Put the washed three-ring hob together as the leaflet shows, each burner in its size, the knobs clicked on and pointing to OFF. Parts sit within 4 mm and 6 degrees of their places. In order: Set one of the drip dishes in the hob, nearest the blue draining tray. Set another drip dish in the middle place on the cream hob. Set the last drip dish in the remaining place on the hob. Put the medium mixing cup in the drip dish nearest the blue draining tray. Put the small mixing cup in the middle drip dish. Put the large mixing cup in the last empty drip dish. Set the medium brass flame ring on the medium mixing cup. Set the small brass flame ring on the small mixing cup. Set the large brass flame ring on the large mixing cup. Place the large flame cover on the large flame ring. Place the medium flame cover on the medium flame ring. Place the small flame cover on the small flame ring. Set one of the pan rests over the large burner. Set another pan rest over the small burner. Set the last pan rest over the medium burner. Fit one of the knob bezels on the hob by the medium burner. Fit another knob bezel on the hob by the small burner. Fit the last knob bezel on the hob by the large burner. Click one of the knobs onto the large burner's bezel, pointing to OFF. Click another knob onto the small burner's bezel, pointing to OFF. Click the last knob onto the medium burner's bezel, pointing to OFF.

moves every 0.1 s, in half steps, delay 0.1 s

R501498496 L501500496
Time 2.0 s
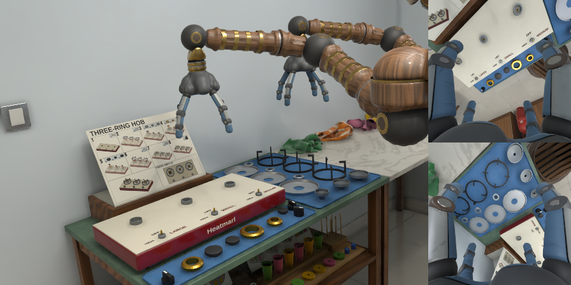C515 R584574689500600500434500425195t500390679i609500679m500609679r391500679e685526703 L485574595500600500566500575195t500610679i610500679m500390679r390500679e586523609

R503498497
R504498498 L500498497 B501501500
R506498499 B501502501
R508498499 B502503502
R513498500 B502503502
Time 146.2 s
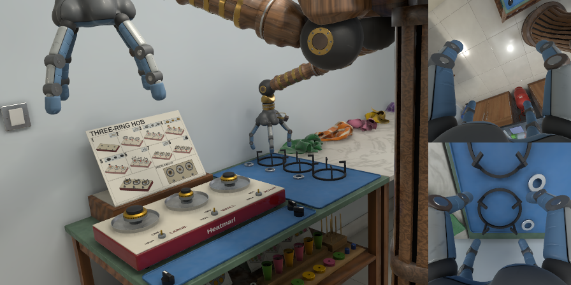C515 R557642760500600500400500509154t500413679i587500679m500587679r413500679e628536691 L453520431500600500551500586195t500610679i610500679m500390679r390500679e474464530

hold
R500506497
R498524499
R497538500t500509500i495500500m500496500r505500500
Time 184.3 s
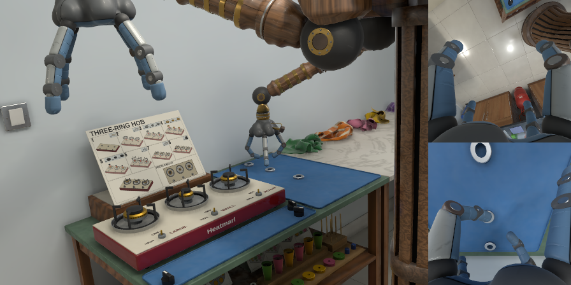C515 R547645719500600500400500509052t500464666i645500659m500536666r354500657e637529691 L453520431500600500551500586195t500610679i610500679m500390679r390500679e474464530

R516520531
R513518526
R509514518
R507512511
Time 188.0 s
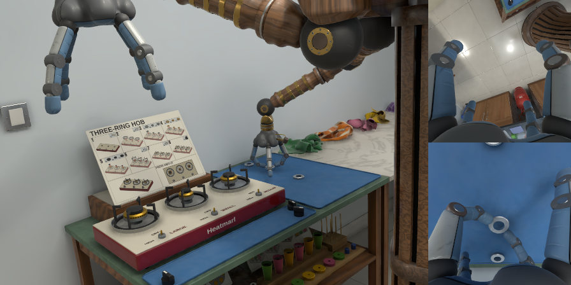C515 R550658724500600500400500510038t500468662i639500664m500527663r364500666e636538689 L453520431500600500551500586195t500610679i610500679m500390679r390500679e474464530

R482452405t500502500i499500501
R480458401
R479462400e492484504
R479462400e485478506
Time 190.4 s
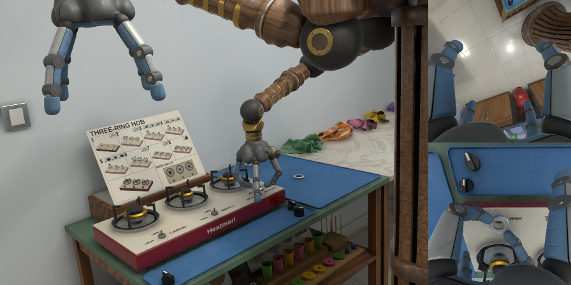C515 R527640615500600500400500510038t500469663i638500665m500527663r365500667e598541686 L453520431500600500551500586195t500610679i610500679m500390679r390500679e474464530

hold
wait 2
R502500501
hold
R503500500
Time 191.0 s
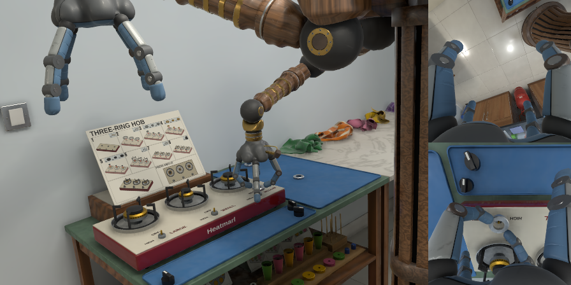C515 R527641616500600500400500510038t500469663i638500665m500527663r365500667e598541686 L453521431500600500551500586195t500610679i610500679m500390679r390500679e474464530

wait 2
R503502500
R503506500
R503516500
R501524498
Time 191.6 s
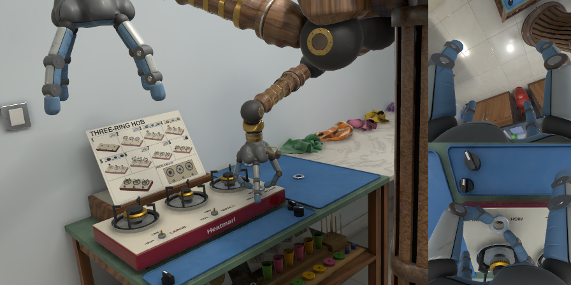C515 R527641616500600500400500510038t500469663i638500665m500527663r365500667e598542686 L453521431500600500551500586195t500610679i610500679m500390679r390500679e474464530

R503524497
R503518497
hold
R502502501
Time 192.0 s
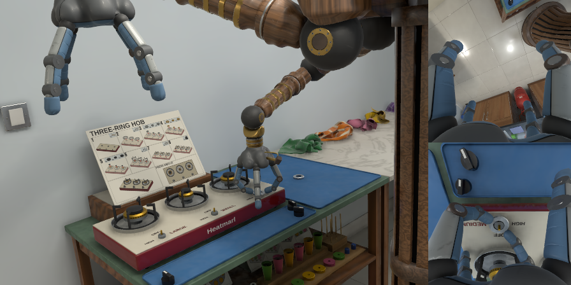C515 R527646615500600499400500510038t500469663i638500665m500527663r365500667e599545685 L453521431500600500551500586195t500610679i610500679m500390679r390500679e474464530

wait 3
R502500501t500501499m500498499
R502498501t500501500m500499500
Rt500499500m500501500
R501498498t500498500m500502500
Rt500497501m500503500
Rt500496504i503500498m500508503r496500497
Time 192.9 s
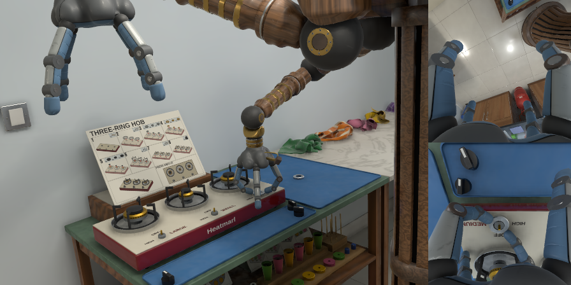C515 R527646616500600500400500510040t500468663i638500665m500527663r365500667e599545685 L453521431500600500551500586195t500610679i610500679m500390679r390500679e474464530

Ri505500495m500508504r493500494
Rt500498502i506500495r491500493
Ri505500496r493500494
Ri508500493m500502501r495500496
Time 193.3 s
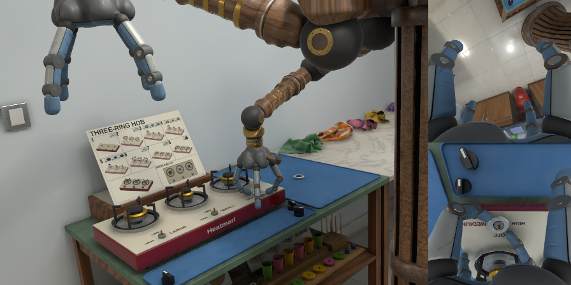C515 R527646615500600500400500510051t500464667i639500664m500535666r360500662e599545685 L453521431500600500551500586195t500610679i610500679m500390679r390500679e474464530

R504496501t500501498i505500496m500501500r497500497
R509478508t500500501e501480506
R515462520t500500501
R530462543i501500499r496500497
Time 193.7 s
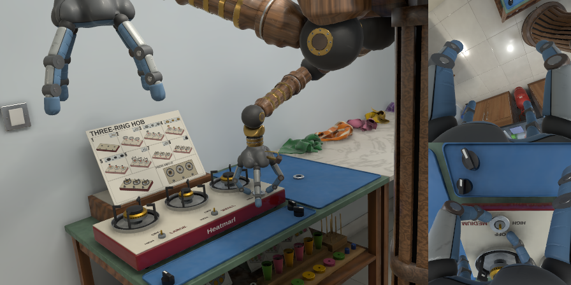C515 R528644616500600500400500510052t500464665i645500659m500536667r356500660e599543686 L453521431500600500551500586195t500610679i610500679m500390679r390500679e474464530

R545470565501500498500r497500497
R553478580r496500496e579454521
R557488585r499500499e589454518
R557496585e586460511
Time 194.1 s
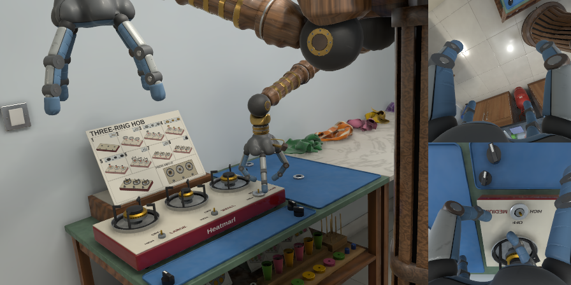C515 R536638629500600500400500509053t500464667i646500658m500537667r355500658e613534691 L453520431500600500551500586195t500610679i610500679m500390679r390500679e474464530

R557500585e586466506
R555504584e580470501
R555510584e577472498
R555514584e569476495
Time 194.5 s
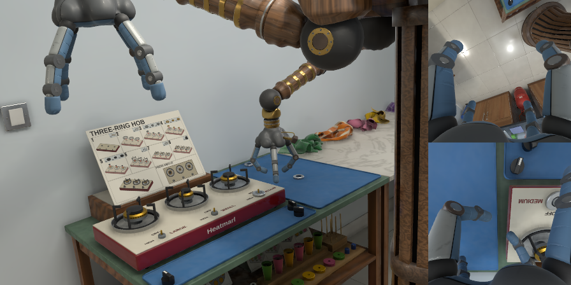C515 R548638649500600500400500509053t500464667i646500658m500537667r354500657e634526692 L453520431500600500551500586195t500610679i610500679m500390679r390500679e474464530

R555514584e563478492
R557518582e554482490
R557520582e553486489
R554522583e546492488
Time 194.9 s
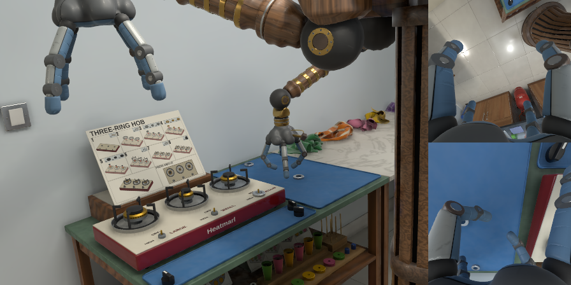C515 R560642667500600500400500509053t500464667i646500658m500537667r354500658e649521690 L453520431500600500551500586195t500610679i610500679m500390679r390500679e474464530

R553524580e540496489
R552524579e534498489
R550524575e529502490
R540524556e515504494
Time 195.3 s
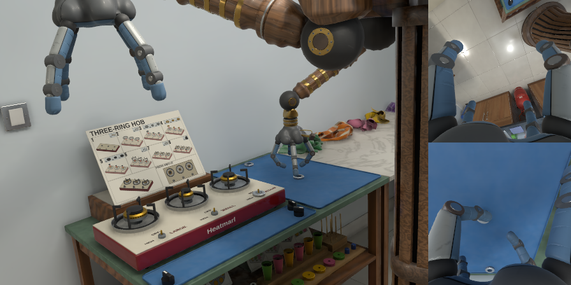C515 R572647686500600500400500509053t500464667i646500658m500537667r354500658e659519687 L453520431500600500551500586195t500610679i610500679m500390679r390500679e474465530

R525524533
R510512516
hold
hold
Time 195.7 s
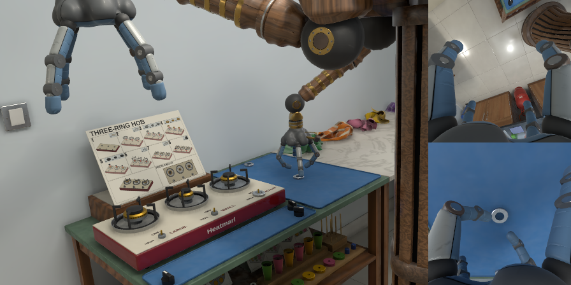C515 R578652695500600500400500509053t500464667i646500658m500537667r354500658e662520686 L453520431500600500551500586195t500610679i610500679m500390679r390500679e474464530

hold
R503498497
hold
hold
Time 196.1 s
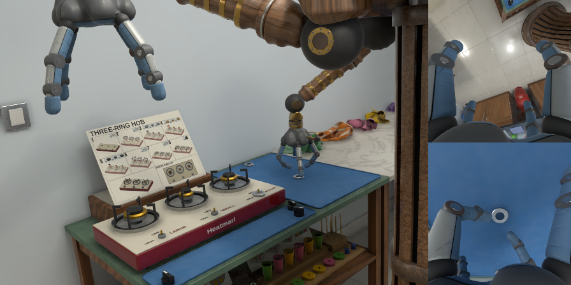C515 R578652695500600500400500509053t500464667i646500658m500537667r354500658e662520686 L453520431500600500551500586195t500610679i610500679m500390679r390500679e474464530

R500498497
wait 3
R499498494
hold
hold
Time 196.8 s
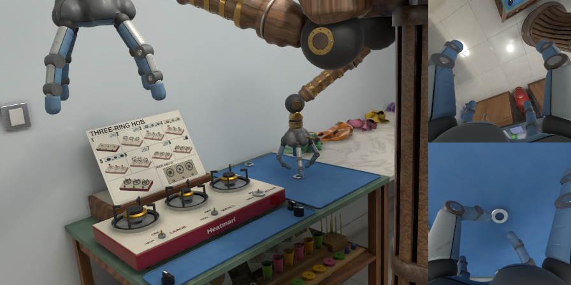C515 R578652695500600500400500510053t500464667i646500658m500537667r354500658e662520686 L453520431500600500551500586195t500610679i610500679m500390679r390500679e474464530

hold
R500518497
R500540497
R501546498
R500540500t500502497m500497496
